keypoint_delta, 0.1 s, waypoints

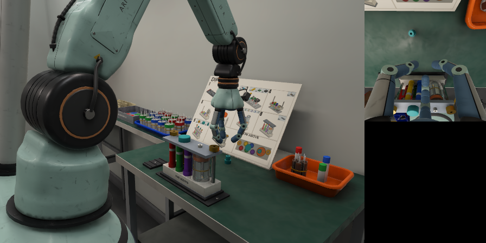R 131 243 746, 0 100 0, 17 0 -99, 32, tips 0 -24 147, 21 12 146, -21 12 146. Base. Camera 360, 0 25 97, 100 0 0

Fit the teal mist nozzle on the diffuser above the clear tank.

R519530549504500498500500506t500500500i500500500m501500500 B500500500
